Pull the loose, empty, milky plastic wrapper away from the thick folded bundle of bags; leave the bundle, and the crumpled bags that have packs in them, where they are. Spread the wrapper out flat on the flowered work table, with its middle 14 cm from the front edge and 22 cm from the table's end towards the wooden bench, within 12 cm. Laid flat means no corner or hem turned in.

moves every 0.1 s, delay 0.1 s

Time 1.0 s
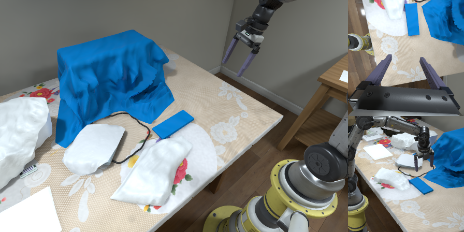C546 R557597404472596499455488588080e591516336

hold
R499500501
R495503502501499500500
R488507504503498500500
R481511506504498500500
R472515509505497500500
R464519510507496500500
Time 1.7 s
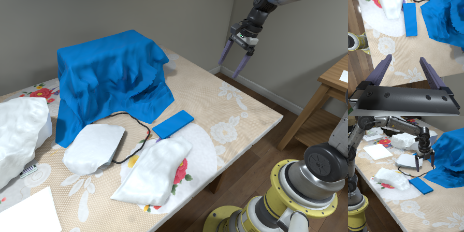C546 R552600405472596502453484587080e589517338

R455523509509494501500
R447525506510493502500
R440527502511493503500e475516505
R434529497512492504500e471519503
R428530491513491505500e468519501
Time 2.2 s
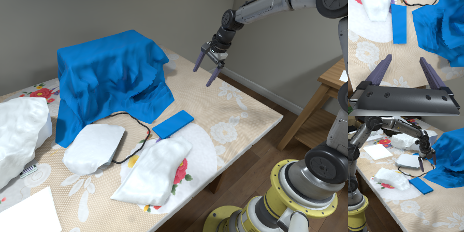C546 R529611409470595513445472579080e578523343

R425530483513490506500e465520498
R423529473513489508500e465521493
R423529464513489509500e464523488
R426527456512489510500e465524484
R431525448511488511500e467524480
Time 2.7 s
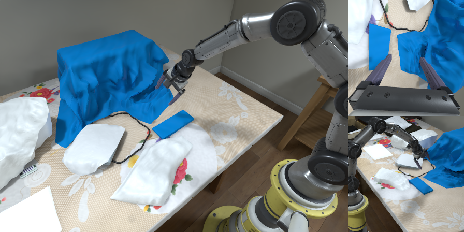C546 R485629398455584529436447556080e558534340

R437523442510488511500
R444521437509488511500
R451517434508488512500e478525471
R459514434507489512500e481522472
R467512437505489511500
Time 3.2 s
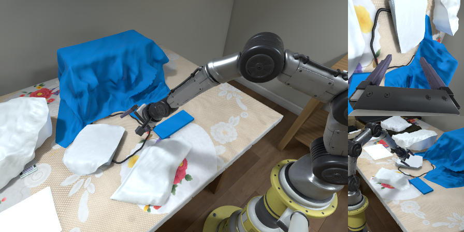C546 R453642366433567531439426530080e542547328

R475510443504490509500
R483508450503492508500
R488507458502493507500
R492505468501494505500
R495503479501496504500
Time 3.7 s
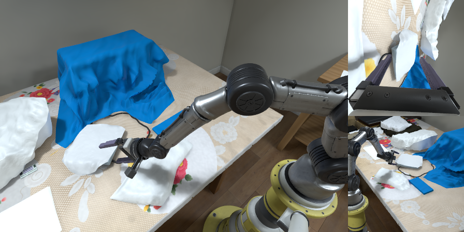C546 R441647339419554524448416515080e536556315

R498501489
hold
hold
hold
R497506501500500500460
R494513502500500500460
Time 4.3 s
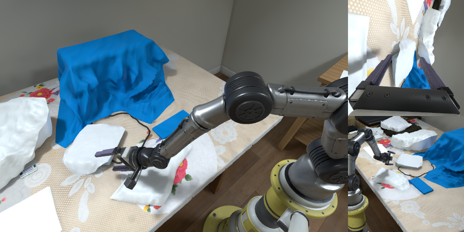C546 R439648331416550521452413512080e535558313

R492517502500500500460
R491517502
R491516502
R492515502
R491513502
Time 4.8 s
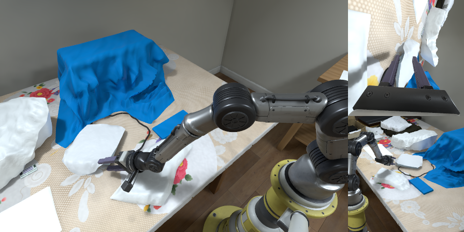C546 R435656332416550521452413512036e530566314

R489511503
R487507504
R486504504
R485501504
R485500504
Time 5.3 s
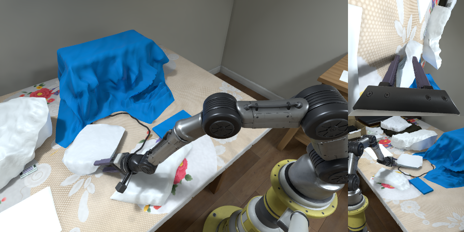C546 R428661334416550521452413512036e526572315

R486499503
R488500503
R492500502
hold
hold
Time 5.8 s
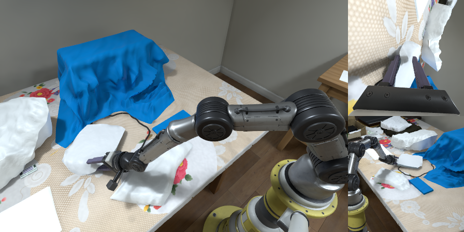C546 R422661335416550521452413512036e523576316

hold
R500499500499500500464
R500498500
R500496500
R500496500
R500495500
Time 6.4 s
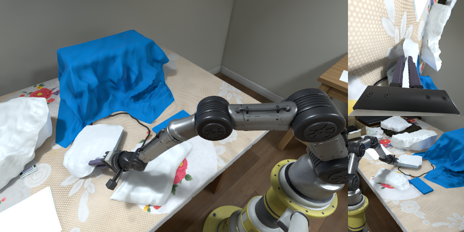C546 R422660335416550521452413513004e523575316

R500493500
R501489500
R502484500500501500500
R504476500500502500500
R505469501500502500500
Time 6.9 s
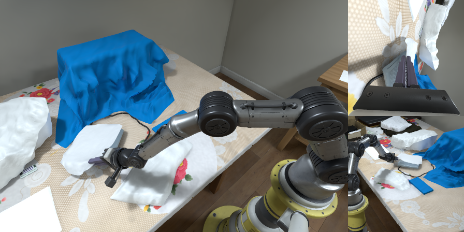C546 R422656335416550521452413513002e524571315

R509465503500503499500
R513464505500504499500
R516464507500508500500
R520465510500512500500
R524467512500514500500
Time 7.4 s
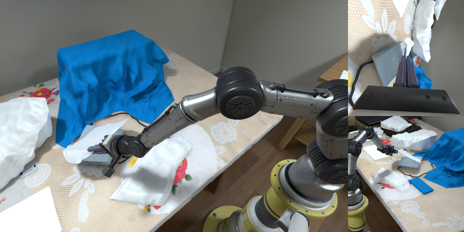C546 R428636337418550528453414517002e532554314

R527469513500515500500
R526474513501514499500
R521480512500511499500
R512490507500506500500
hold
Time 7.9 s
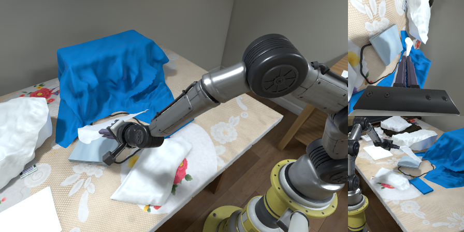C546 R441621344428551547457414528002e539539310

R501501500
hold
hold
hold
R509499506500505500500
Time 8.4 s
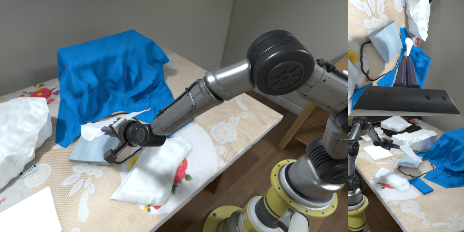C546 R442620345428550548458414528002e540538310

R520499513500511500500
R529498518500515500500
R534499521500517500500
R536499522500519500500
R537499522500519500500
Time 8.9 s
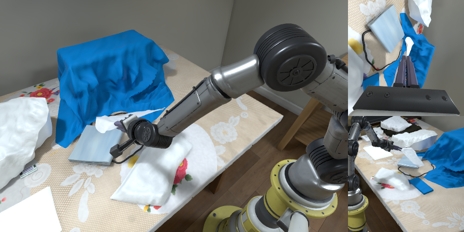C546 R454619352439550562465414536002e543536309

R537498521500519500500
R537498521500519500500
R537499521500519500500
R537499521500519500500
R537499521500519500500
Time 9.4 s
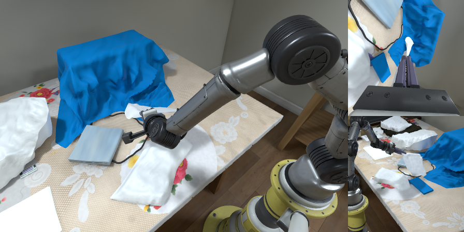C546 R474619364464550579480414546002e545533310

R537499521500519500500
R538500521500519500500
R538500520500519500500
R539501521500519500500
R540502522500519499500
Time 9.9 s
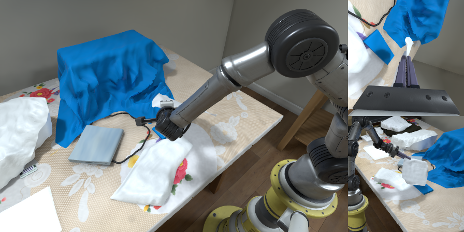C546 R493619374491551586496414550002e546532314

R542503523500518499500
R544503524500518500500
R546504526501519500500
R546505526500519500500
R545505525500519500500
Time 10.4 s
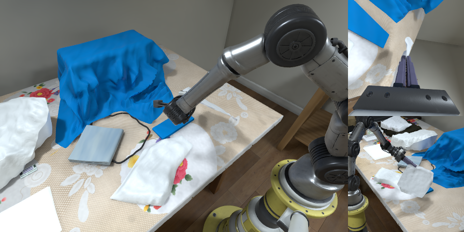C546 R519620388525551583515414548002e548533322

R545506525500519500500
R544507524500518499500
R541508523500518500500
R535510520501519500500
R529513517501518500500
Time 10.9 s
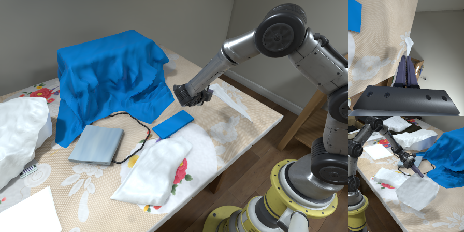C546 R543624402552551569531414541002e550536335

R525518516500515500500
R521524516500511500500
R515532515500506500500
R508538513
R501539510
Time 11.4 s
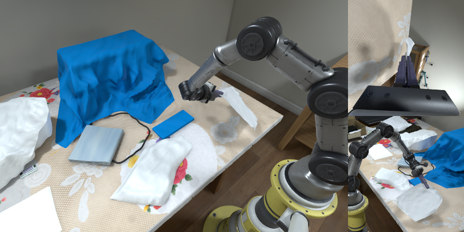C546 R556636411568550554539414532002e547546349

R497538507
R494536505
R493533504
R494528503
R495522502
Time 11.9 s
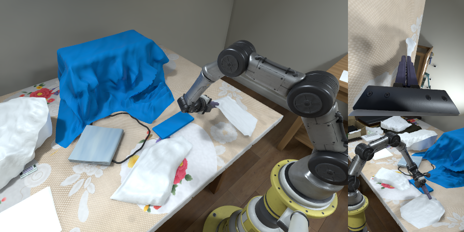C546 R555656415568550554539414531002e541562356

R497512501
R498504500500500500500
hold
R500499500
hold
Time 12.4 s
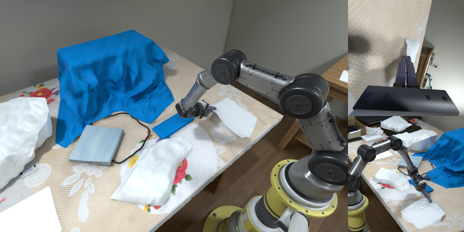C546 R553662415568550554539414532002e539568357

hold
hold
R500497500500500500540
R499493500500500500540
R497491498500500500540
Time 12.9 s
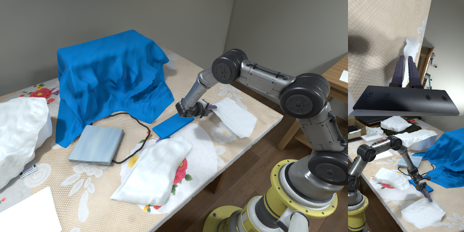C546 R553661415568550554539414532019e539567357

R494491495500500500540
R489492491500500500540
R484492487
R479490483
R477486482
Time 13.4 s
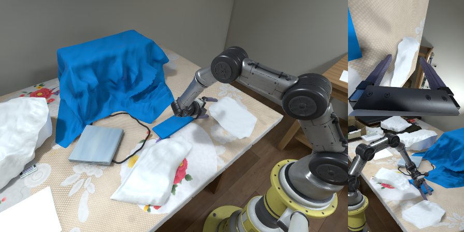C546 R547656410568550554539414532080e537564353

R478478483
R482471485
R486469489497499503500
R490470492494497506500
R492471494492495509500
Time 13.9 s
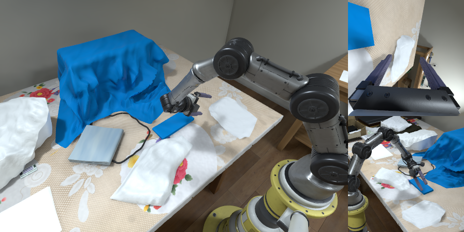C546 R537642403565554553541416535080e536555345

R494472495491494510500
R495472496492494509500
R496474497493495508500
R497479498494497507500
R498484498495498505500
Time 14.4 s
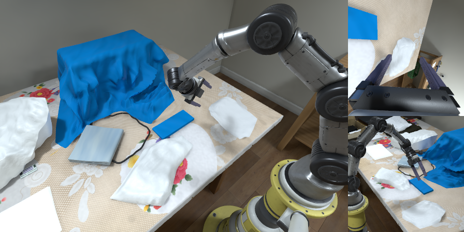C546 R534627400549571550550430551080e548536338

R499492499
hold
R500500500500500500500
hold
hold
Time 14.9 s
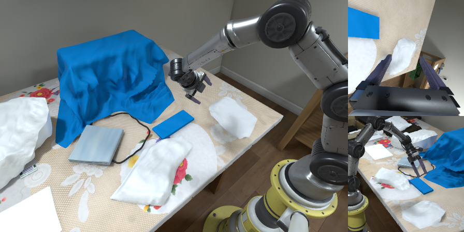C546 R534624400546575548551433554080e552533337

hold
hold
hold
hold
hold
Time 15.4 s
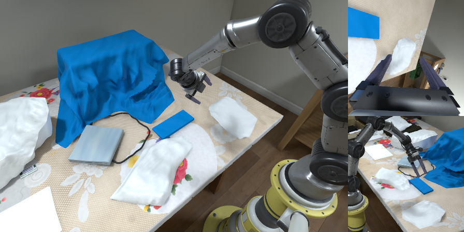C546 R534624400546574548551433554080e552533337

done
